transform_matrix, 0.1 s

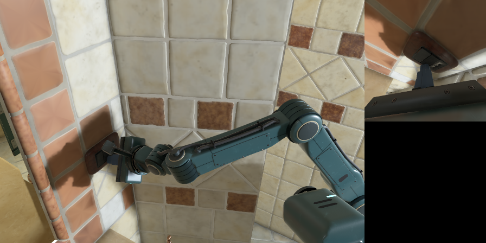R 575 307 1161, 86 -13 -49, 30 -64 71, 0. Camera 72 730 1704, 45 -70 -56, -84 -54 -1
matrix: 0.404 0.305 0.862 0.575 0.757 -0.640 -0.129 0.307 0.513 0.705 -0.490 1.161; gripper: 0.000

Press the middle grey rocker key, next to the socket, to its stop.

matrix: 0.401 0.304 0.864 0.578 0.758 -0.640 -0.126 0.307 0.515 0.706 -0.487 1.161
